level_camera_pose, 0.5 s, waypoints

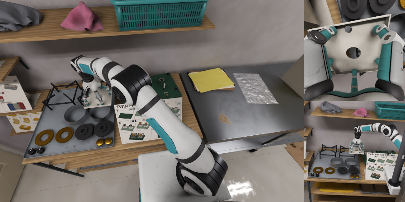R -352 659 526, 0 100 0, -58 0 81, 135, tips 0 -76 146, 75 -24 147, 44 62 147, -44 61 147, -72 -23 147. Base. Camera 895, 0 81 59, 100 0 0
R412665382500600500442500581135t500500500i500500500m500500500r500500500l500500500 B500500500

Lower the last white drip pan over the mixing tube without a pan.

R435668401500600500440500580158t500479494i500499499m540526476r475538478l461475477
